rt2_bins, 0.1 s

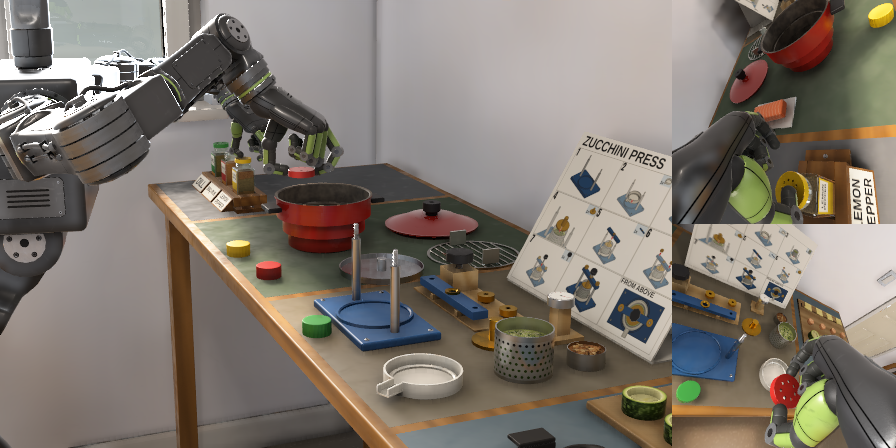R 418 -277 274, 1 0 -100, 98 -19 1, 20, tips 16 22 106, 17 71 107, 7 44 64, -10 41 57, -22 41 52. L 397 638 108, 2 0 -100, -70 72 -1, 29, tips 15 -17 106, 16 -78 107, 6 -43 74, -10 -40 66, -21 -39 59. Base. Camera 262 -1741 611, 13 95 -27, 99 -14 -1

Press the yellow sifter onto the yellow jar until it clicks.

0 128 128 128 128 128 128 242 128 128 128 128 128 128 128 128 128 128 128 128 128 128 128 127 128 126 128 128 128 176 128 128 128 128 128 128 128 128 128 128 128 128 128 128 128 128 128 128
